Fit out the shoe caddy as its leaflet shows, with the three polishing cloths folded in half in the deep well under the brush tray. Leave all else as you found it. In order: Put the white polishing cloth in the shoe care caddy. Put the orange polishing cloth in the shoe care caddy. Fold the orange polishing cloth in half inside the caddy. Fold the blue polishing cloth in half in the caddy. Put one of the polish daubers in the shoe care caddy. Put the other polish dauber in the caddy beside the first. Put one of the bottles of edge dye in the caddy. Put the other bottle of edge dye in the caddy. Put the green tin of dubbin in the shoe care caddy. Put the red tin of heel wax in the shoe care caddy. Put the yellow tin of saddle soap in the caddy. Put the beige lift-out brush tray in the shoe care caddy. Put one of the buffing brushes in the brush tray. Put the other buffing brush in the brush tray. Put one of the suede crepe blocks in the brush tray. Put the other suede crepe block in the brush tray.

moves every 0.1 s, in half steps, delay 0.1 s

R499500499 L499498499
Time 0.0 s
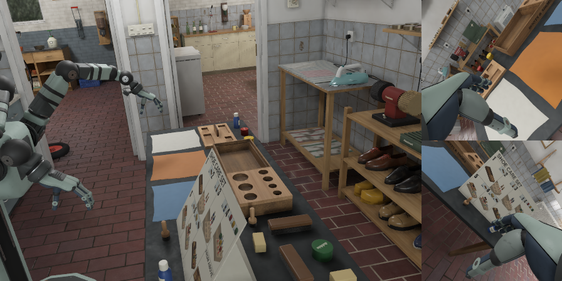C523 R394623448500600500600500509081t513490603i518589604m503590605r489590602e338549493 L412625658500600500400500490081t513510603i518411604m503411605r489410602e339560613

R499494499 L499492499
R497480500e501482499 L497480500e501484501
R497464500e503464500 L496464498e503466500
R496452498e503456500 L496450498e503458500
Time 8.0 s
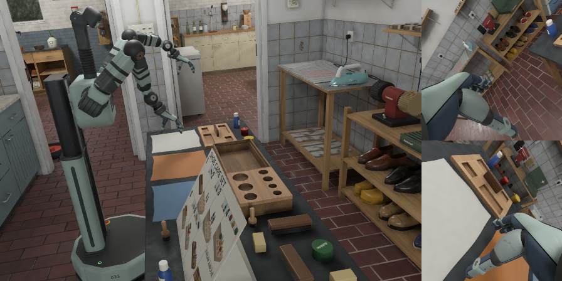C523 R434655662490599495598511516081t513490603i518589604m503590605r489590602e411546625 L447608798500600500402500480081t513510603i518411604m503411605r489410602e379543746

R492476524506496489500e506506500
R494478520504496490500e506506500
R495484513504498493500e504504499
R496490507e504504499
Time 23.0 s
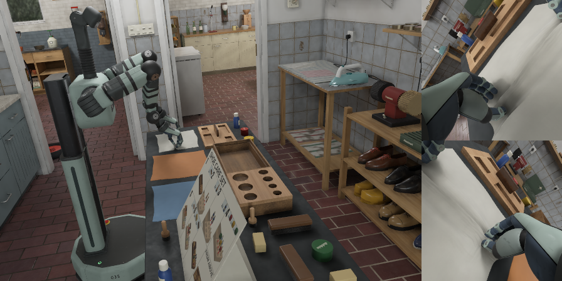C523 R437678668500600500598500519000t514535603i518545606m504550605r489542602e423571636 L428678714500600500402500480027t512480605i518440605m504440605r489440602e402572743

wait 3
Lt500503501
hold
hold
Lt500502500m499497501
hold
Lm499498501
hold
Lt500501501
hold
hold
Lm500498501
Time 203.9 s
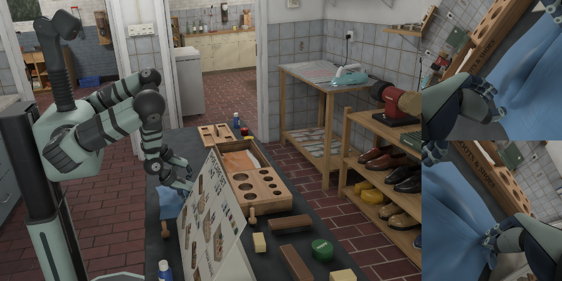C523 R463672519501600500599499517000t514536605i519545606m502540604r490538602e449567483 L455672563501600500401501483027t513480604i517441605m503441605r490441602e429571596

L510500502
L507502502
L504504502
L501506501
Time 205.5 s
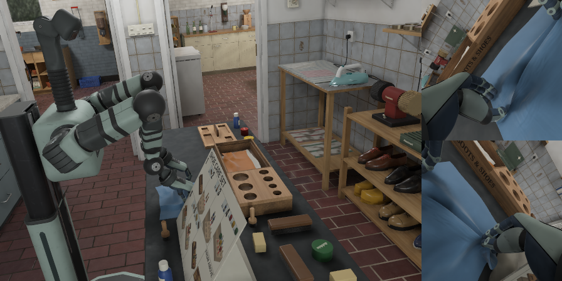C523 R463672519501600500599499517000t514536605i519545606m502540604r490538602e449567483 L453677563501600500401501483027t513480604i517440605m503441605r490441602e430574594

L490508498
L492506500
L494504500
hold
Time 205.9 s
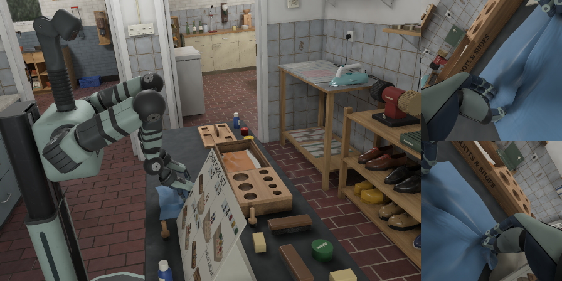C523 R463672519501600500599499517000t514536605i519545606m502540604r490538602e449567483 L452678562501600500401501483026t513480604i517440605m503441605r490441602e431576593

Lt500501501
hold
Lt500502501
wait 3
L497504500499500501500t500503500
L499504501500500503500
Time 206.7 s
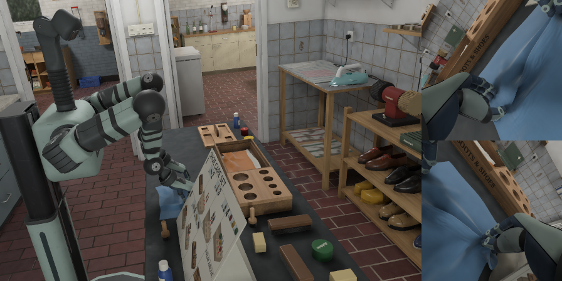C523 R463672519501600500599499517000t514536605i519545606m502540604r490538602e449567483 L452678562501600500401501483026t513479604i517440605m503441605r490441602e431576593

L499502501500500503500
L499502501500500503500t500504501
L497502500500500503500
hold
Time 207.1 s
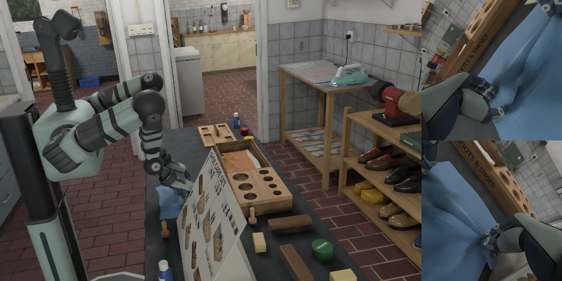C523 R463672519501600500599499517000t514536605i519545606m502540604r490538602e449567483 L452678562498600500401498483026t513480604i517441605m503441605r490441602e431575594

Lt500504501i500500501m500499501
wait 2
Li500506500m500506500r500506500
Li501510499m500510498r499507501
Lm500510498r499507501
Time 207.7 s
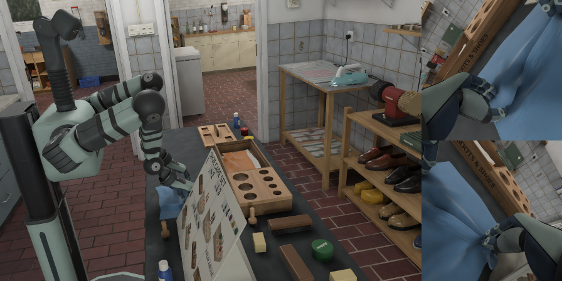C523 R463672519501600500599499517000t514536605i519545606m502540604r490538602e449567483 L452678562498600500401498483029t512482605i517441606m503441605r490441602e431575594

Li500511498m500510497r500508500
Li499511497m501510497r501507499
Li499511497
Li499509497
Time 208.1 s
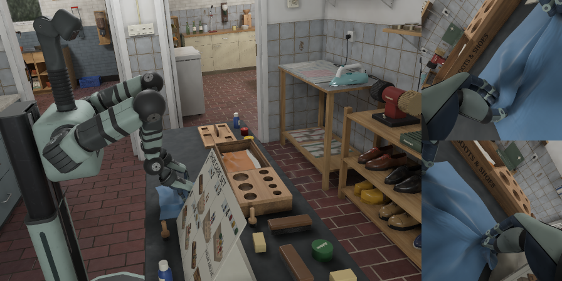C523 R463672519501600500599499517000t514536605i519545606m502540604r490538602e449567483 L452678562498600500401498483017t513483605i518451605m503455603r489451603e431575594

Lm500502499
hold
hold
hold
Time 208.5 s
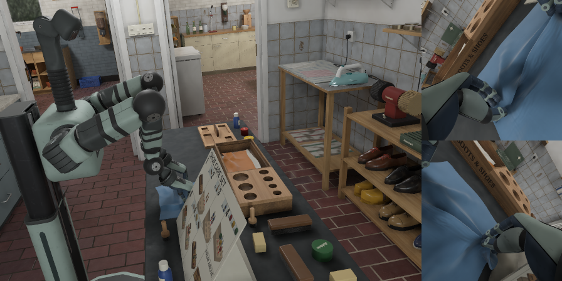C523 R463672519501600500599499517000t514536605i519545606m502540604r490538602e449567483 L452678562498600500401498483010t513482605i517460602m504459601r490453602e431575594

Li501489503m499489504r500494500
hold
Li501490503
hold
Lm500498501
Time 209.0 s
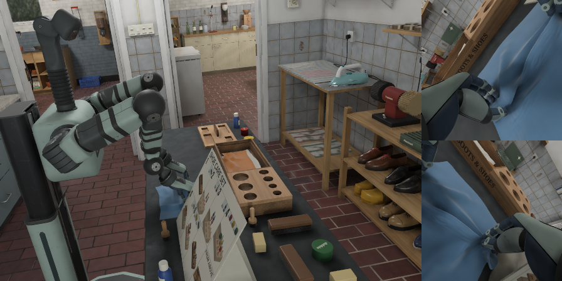C523 R463672519501600500599499517000t514536605i519545606m502540604r490538602e449567483 L452678562498600500401498483020t513482605i518450605m503449605r490448602e431575594

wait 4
Lt501486500
Lt502482499
Lt502483498
hold
hold
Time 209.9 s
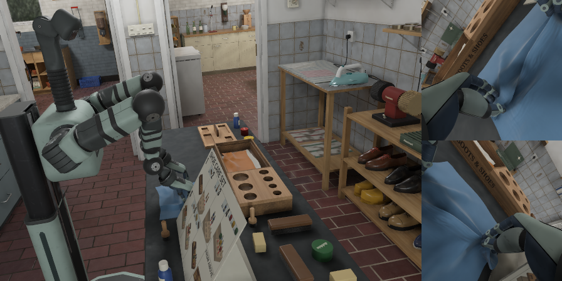C523 R462672519501600500599499517000t514536605i519545606m502540604r490538602e449567483 L451678562497600500401497483012t513473606i518448605m503448605r490448602e431575594

hold
hold
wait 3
Lt498498500i500503500m500503500r500504500
Lt498496500i500504500m500504500r500506500
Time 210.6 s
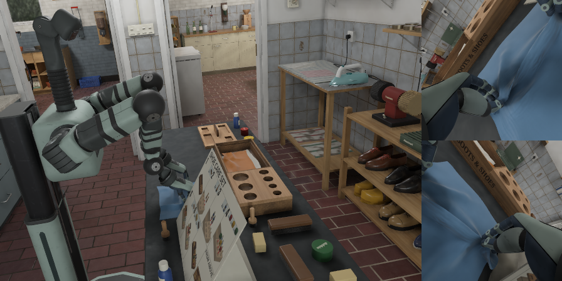C523 R463672519501600500599499517000t514536605i519545606m502540604r490538602e449567483 L452678562498600500401498483006t514467604i518449605m503449605r490448602e431575594

Li500504500m500504500
L499502501500500497500i500505500m500505500r500506500
Lt499499499i500505500m500505500r500506500e503510503
Li500506500m500505500r500506500
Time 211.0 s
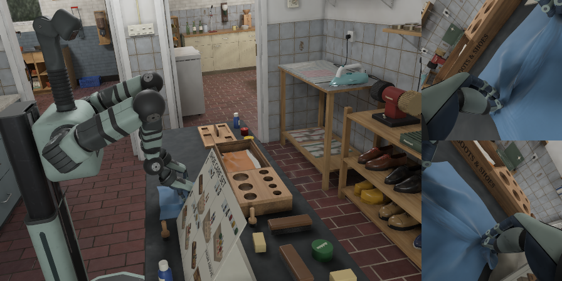C523 R463672519501600500599499517000t514536605i519545606m502540604r490538602e449567483 L452678562499600500401499483003t514468606i518452606m503453605r490454603e431575594

Li500502499m500505500r500506499
Lm500505500
Lm500506500
Lt501486495i499510497m501503498
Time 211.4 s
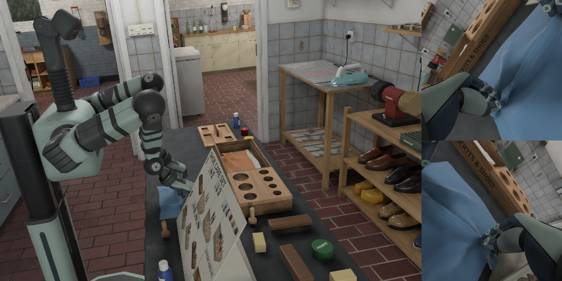C523 R463672519501600500599499517000t514536605i519545606m502540604r490538602e449567483 L452678563499600500401499483000t513469605i518454605m503458606r490461602e431576594

Lt502475488i498516494m501506495
Lt504468482i498520491m501509493
Lt504473484m501507495
Lt504477486m500507496
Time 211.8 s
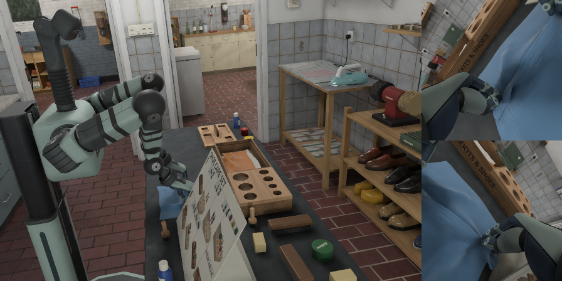C523 R463672519501600500599499517000t514536605i519545606m502540604r490538602e449567483 L452678563499600500401499483000t513459601i520459605m504460604r490461602e431576594

hold
hold
Li498517491
Li498517491
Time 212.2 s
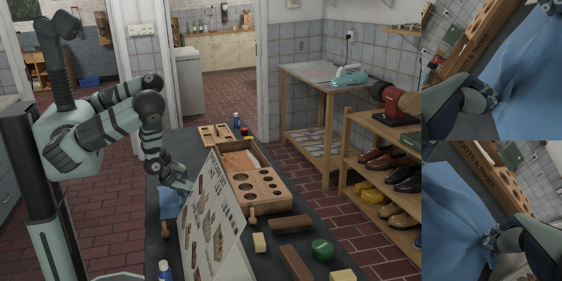C523 R463672519501600500599499517000t514536605i519545606m502540604r490538602e449567483 L452678562499600500401499483000t511457601i518460604m503460604r490461602e431576594

hold
L497498500
L497496500500500497500
L497492500
L499488501
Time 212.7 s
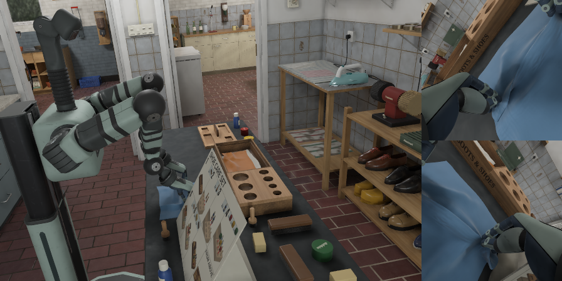C523 R463672519501600500599499517000t514536605i519545606m502540604r490538602e449567483 L452678562500600500401500483000t511457601i518460604m503460604r490461602e431576594

L500486500500500497500
L500486500
L500488500
L501488501
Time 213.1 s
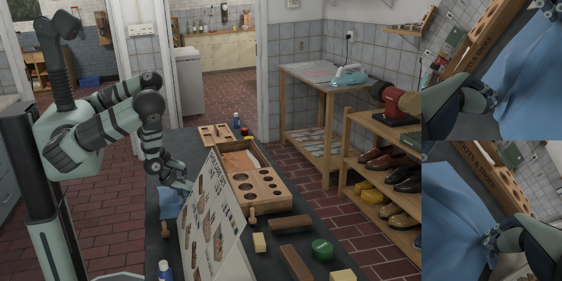C523 R463672519501600500599499517000t514536605i519545606m502540604r490538602e449567483 L452675562501600500401501483000t511457601i518460604m503460604r490461602e430574594

L501486501r500497500
L500486500t504486492i499511495m501505498
L500490500t502494496i500507498m501503499
L500492500t501502500i501502500m501500501
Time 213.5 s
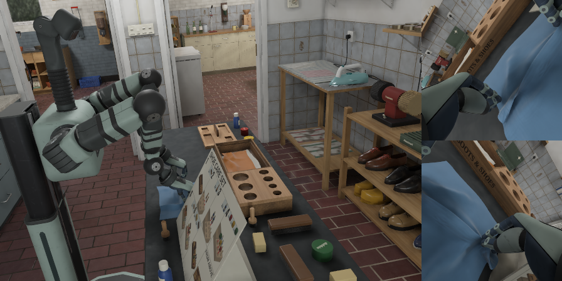C523 R463672519501600500599499517000t514536605i519545606m502540604r490538602e449567483 L453673563501600500401501483000t511457601i517460605m502460604r490459602e429572595

Lt501505501i502499501m501499501
L499496501t499504500m500499501
hold
L497498500i501500500
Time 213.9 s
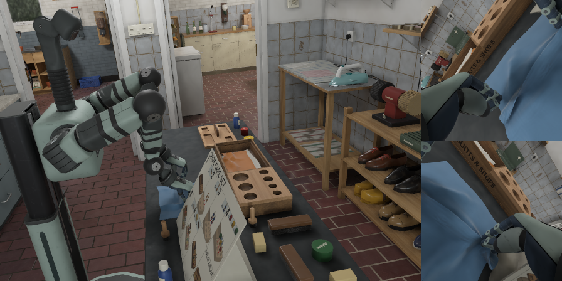C523 R463672519501600500599499517000t514536605i519545606m502540604r490538602e449567483 L453672563501600500401501483000t512461601i519459605m503460604r490458602e429571595

Lt499502500
hold
Lt499505501i501497501m499495502r499497501
L497500500t498515502i501487503m498486503r499489501
Lt498525502i501476503m498479502r500479501
Lt500524501i500476501m500478500r500477500
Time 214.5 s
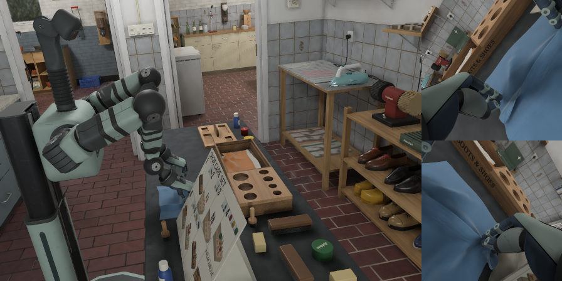C523 R463672519501600500599499517000t514536605i519545606m502540604r490538602e449567483 L453672563501600500401501483000t511466602i521456606m502456606r489455602e429571595

Li499483500m501486499r501485499
Lt501507500i499490498m502491499r500492499
Lt501502501i498495499
Li498500498r500499500
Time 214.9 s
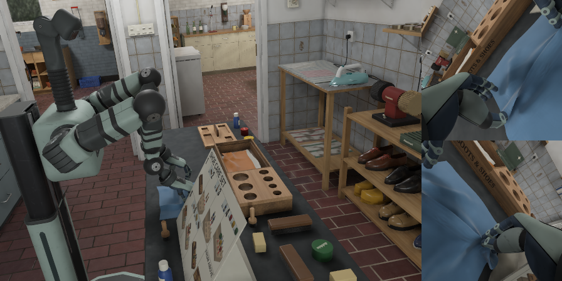C523 R463672519501600500599499517000t514536605i519545606m502540604r490538602e449567483 L453672563501600500401501483042t511489603i520433608m502435606r489434602e429571595

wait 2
Lt501499501
hold
L496498498
L493500498
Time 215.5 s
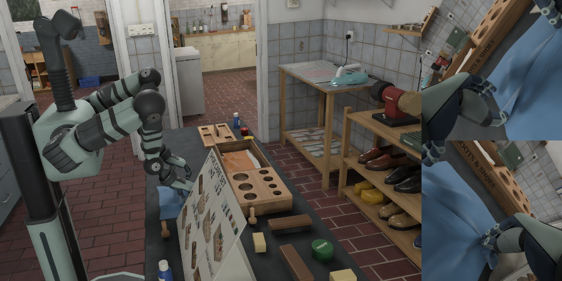C523 R463672519501600500599499517000t514536605i519545606m502540604r490538602e449567483 L453672563501600500401501483042t512488604i518433606m503433605r489433602e429571595

L492500497
L490500496
L490500496
L489500497
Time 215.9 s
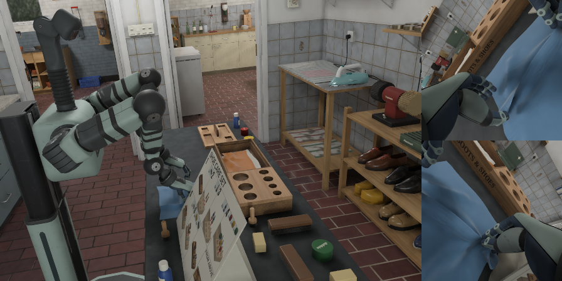C523 R463672519501600500599499517000t514536605i519545606m502540604r490538602e449567483 L452672562501600500401501483042t512488605i518433606m503433605r489433602e429571593

L490502498
L492502497
L492502497
L493502498
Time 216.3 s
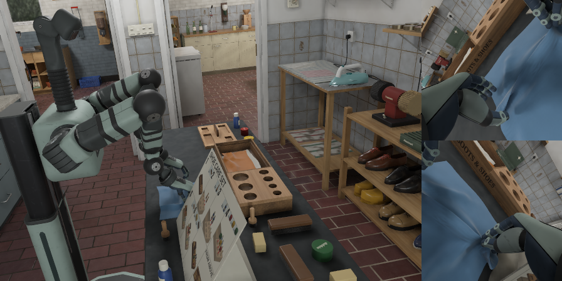C523 R463672519501600500599499517000t514536605i519545606m502540604r490538602e449567483 L450673561501600500401501483042t512488605i518433606m503433605r489433602e430571592

L494504500
L494506500
L497508500
L497508500
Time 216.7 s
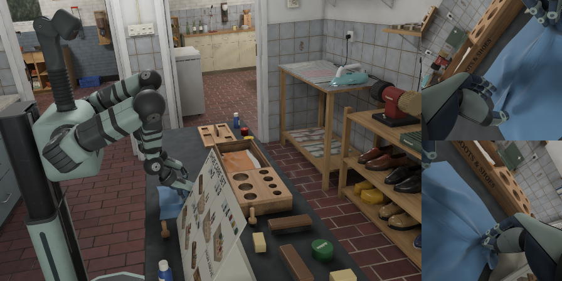C523 R463672519501600500599499517000t514536605i519545606m502540604r490538602e449567483 L449674561501600500401501483042t512488605i518433606m503433605r489433602e430572591

L497508500
L497508500
L499508501
L499506501
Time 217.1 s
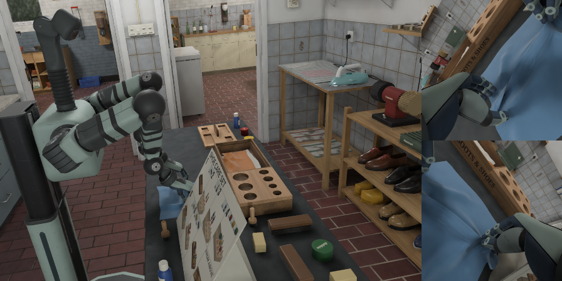C523 R463672519501600500599499517000t514536605i519545606m502540604r490538602e449567483 L449676561501600500401501483042t512488605i518433606m503433605r489433602e431574590

L497506500
L499506499
L499504499
L497502500
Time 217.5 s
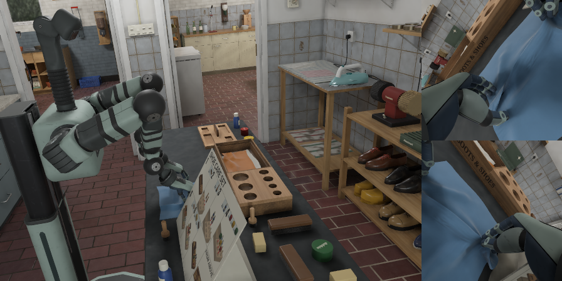C523 R463672519501600500599499517000t514536605i519545606m502540604r490538602e449567483 L449678561501600500401501483042t512488605i518433606m503433605r489433602e431575590

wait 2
Li499501500m500501500
L500498500t500496500i499504500m500504500r500504500
L501498501t500495500i500505500m500505500r500505500
L504500502i500506500m500505500r500505500
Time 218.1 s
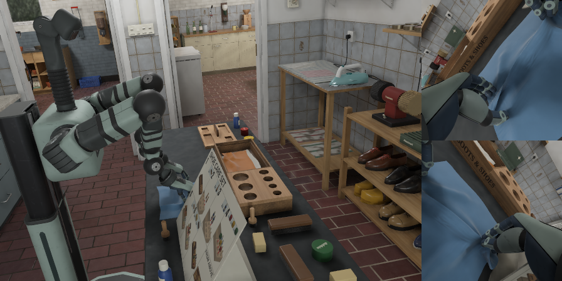C523 R463672519501600500599499517000t514536605i519545606m502540604r490538602e449567483 L450678561501600500401501483039t512487605i517435606m503435605r489435602e431576590

L504500502t500495500i500506500m500505500r500505500
L503498500t500496500i500507500m500505500r500505500
L503498500t500496500i500507500m500506500r500505500
L504498502t500495500i500507500m500506500r500505500
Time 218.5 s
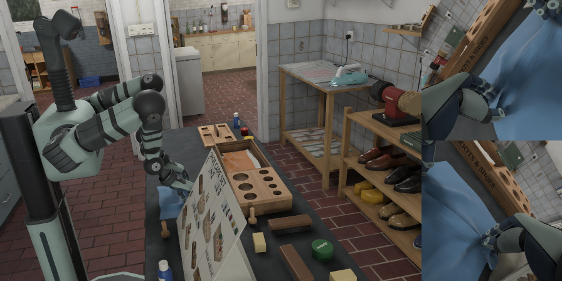C523 R463672519501600500599499517000t514536605i519545606m502540604r490538602e449567483 L451678561501600500401501483028t512482605i518442606m503440605r489440602e431576591

L504500502t500495500i500507500m500506500r500505500
L504500502t500495500i500507500m500506500r500505500
L503500503t500495500i500507500m500506500r500505500
L504498502t500495500i500507500m500506500r500505500
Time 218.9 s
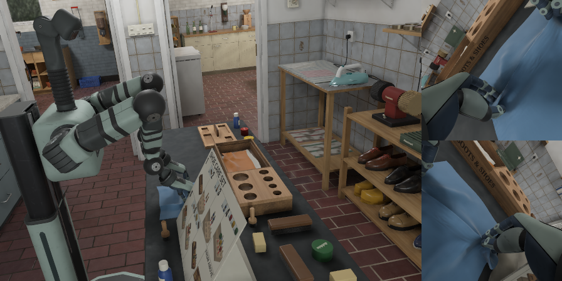C523 R463672519501600500599499517000t514536605i519545606m502540604r490538602e449567483 L452678561501600500401501483014t512476605i518451606m503448606r489447602e431576591

L503498500t500494500i500508499m500506500r500505500
L503498500t500494500i500508498m500506500r500505500
L501500501t500494500i500507498m500506500r500505500
Lt500492499m500506499r500505500
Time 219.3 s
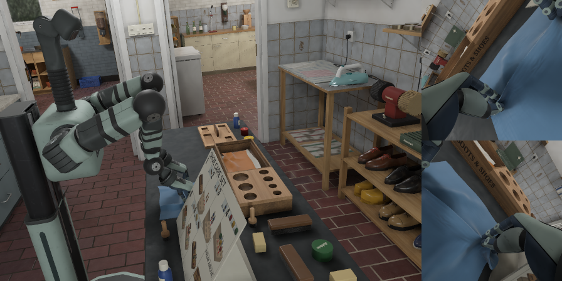C523 R463672519501600500599499517000t514536605i519545606m502540604r490538602e449567483 L453678562501600500401501483003t512472605i518458606m503455606r489453602e431575592

L499500501t500495499i500502499r500506500
Lt502482494i498510496m501505497r500507500
Lt503470487i497516492m501508495
Lt505462480i497521489m501511494
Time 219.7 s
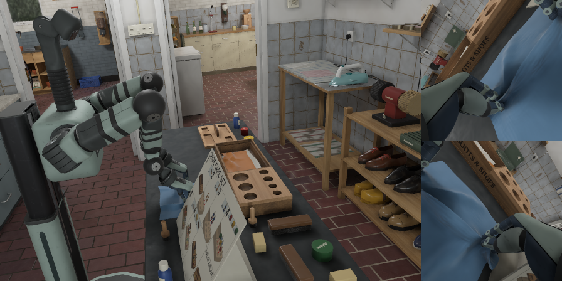C523 R463672519501600500599499517000t514536605i519545606m502540604r490538602e449567483 L453678562501600500401501483000t512471606i517459605m503459605r489460603e431575593

Lm501510494
hold
hold
hold
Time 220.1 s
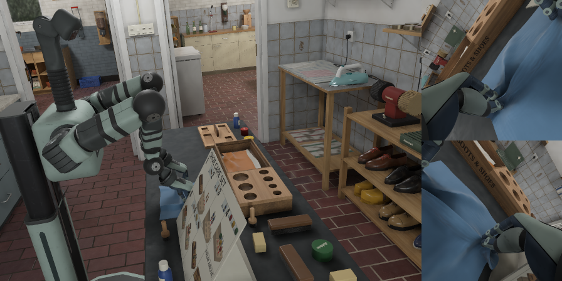C523 R463672519501600500599499517000t514536605i519545606m502540604r490538602e449567483 L453678562501600500401501483000t513470605i518459605m503460605r489462602e431575593

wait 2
L500498500
L500496500e500502506
L499494501m502509495e500502508
L499490501
L500488500
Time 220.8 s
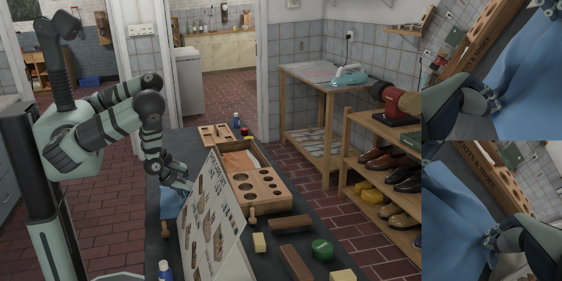C523 R463672519501600500599499517000t514536605i519545606m502540604r490538602e449567483 L454677562501600500401501483000t513469605i518459605m502460605r489462602e431575593

L499490499
L497490500
L499492501
hold
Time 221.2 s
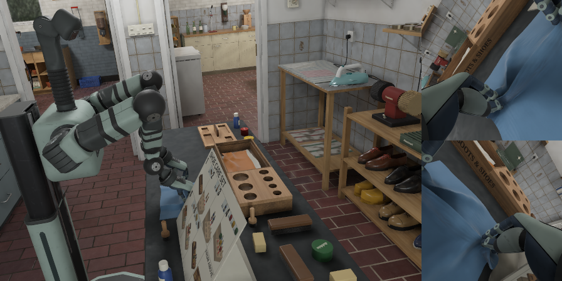C523 R463672519501600500599499517000t514536605i519545606m502540604r490538602e449567483 L454675562501600500401501483000t513469605i518459605m503460605r489462602e430573594

hold
R499494501 L497494500
R497488503 L499488501
R497480503 L499480501
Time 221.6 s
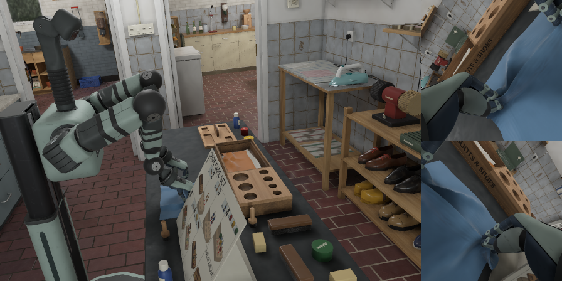C523 R463672519501600500599499517000t514536605i519545606m502540604r490538602e448567483 L454674562501600500401501483000t513469605i518459605m503460605r489462602e430573594

R497474503 L497474503
R496468504 L498468504
R497462506e486476488 L500464506
R498460507 L501462507
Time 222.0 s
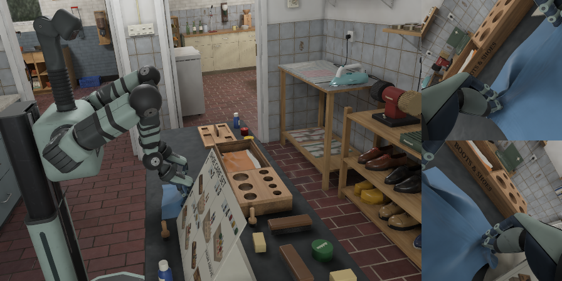C523 R463667520501600500599499517000t514536605i519545606m502540604r490538602e446562482 L454669562501600500401501483000t513469605i518459605m503460605r489462602e428568596

R500460508 L503462509
R503462511 L504462510
R504462513 L504462513
R504462513 L505464514
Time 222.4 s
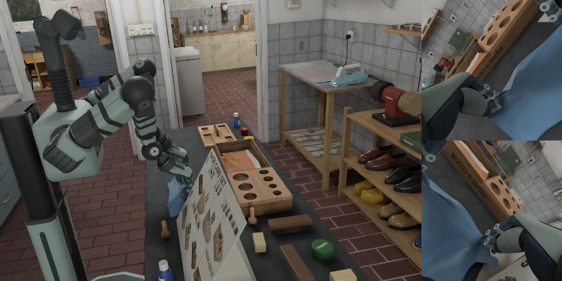C523 R463658522501600500599499517000t514536605i519545606m502540604r490538602e442556480 L455661564501600500401501483000t513469605i518459605m503460605r489462602e424562600

R504464513 L505464514
R504464513 L507464513
R505462514 L507464513e481486529
R505462514 L508464514
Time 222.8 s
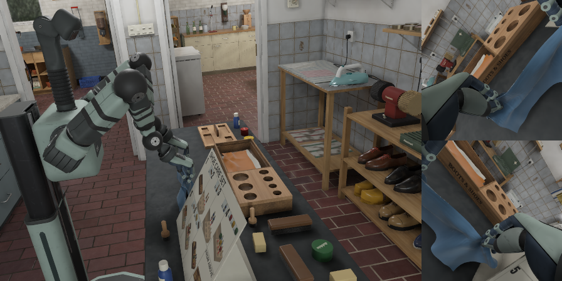C523 R464650525501600500599499517000t514536605i519545606m502540604r490538602e438550479 L457653567501600500401501483000t513469605i518459605m503460605r489462602e419556605

R508464514500500497500 L508464514501500499500
R511466514 L511466514
R514468515502500496500 L514468515502500496500
R515468516502500493500 L517470515500500494500
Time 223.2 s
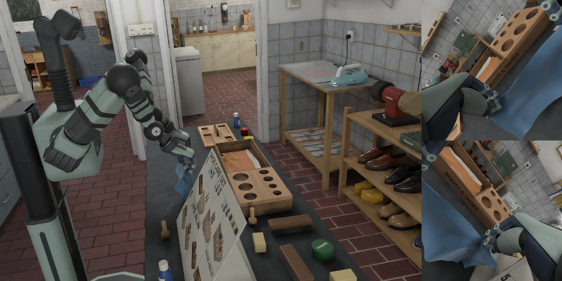C523 R466643528502600500599498517000t514536605i519545606m502540604r490538602e434546479 L459645570502600500401502483000t513469605i518459605m503460605r489462602e414553610

R517470515500500494500 L518470516502500493500
R519470515500500494500 L518470516502500493500
R518472513502500493500 L518472516502500493500
R515474513502500493500 L515474513500500494500
